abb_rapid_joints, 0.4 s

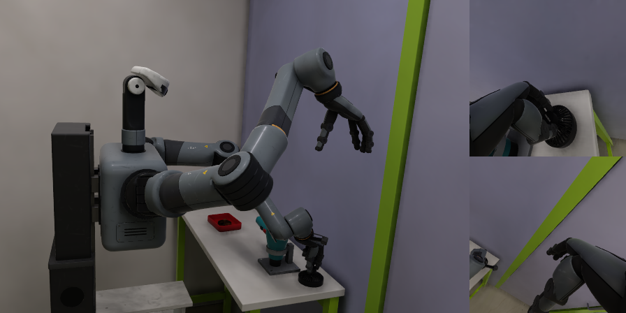R joints 90 85 -42 106 92 -98 44, 540 -276 524, 0 0 -100, 100 0 0, 96, tips 17 -13 122, 29 106 123, 6 107 125, -18 107 121. L joints 92 18 -107 76 65 -76 125, 643 -33 53, 1 0 -100, -80 -61 -1, 24, tips 17 -27 123, 25 -66 124, 6 -67 124, -13 -40 63. Torso joints 614. Base. Camera -50 -1192 717, 31 92 -22, 95 -31 6
T_ROB_R: MoveAbsJ [90.3,85.1,-42.1,105.7,91.8,-97.7,43.5], vmax, fine, tool0;
T_ROB_R: g_MoveTo 96.0;
T_ROB_R: Set_thumb [16.8,-12.7,121.9];
T_ROB_R: Set_index [29.1,106.0,123.5];
T_ROB_R: Set_middle [5.6,107.0,124.6];
T_ROB_R: Set_ring [-18.0,106.8,121.1];
T_ROB_L: MoveAbsJ [92.3,17.5,-106.8,76.3,65.3,-75.6,125.0], vmax, fine, tool0;
T_ROB_L: g_MoveTo 23.5;
T_ROB_L: Set_thumb [17.0,-26.8,123.2];
T_ROB_L: Set_index [25.3,-66.3,124.2];
T_ROB_L: Set_middle [5.6,-67.3,124.1];
T_ROB_L: Set_ring [-13.2,-40.3,63.3];
Set_torso [614.2];
Set_base [0.0,0.0,0.0];

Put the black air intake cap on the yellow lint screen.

T_ROB_R: MoveAbsJ [90.3,85.2,-42.0,105.7,91.9,-97.7,43.6], vmax, fine, tool0;
T_ROB_L: MoveAbsJ [93.4,18.8,-105.8,77.9,65.8,-76.7,124.6], vmax, fine, tool0;
T_ROB_L: g_MoveTo 8.6;
T_ROB_L: Set_thumb [17.9,-42.7,119.4];
T_ROB_L: Set_index [24.3,-57.6,122.7];
T_ROB_L: Set_middle [5.6,-58.7,121.6];
T_ROB_L: Set_ring [-13.2,-40.8,58.8];
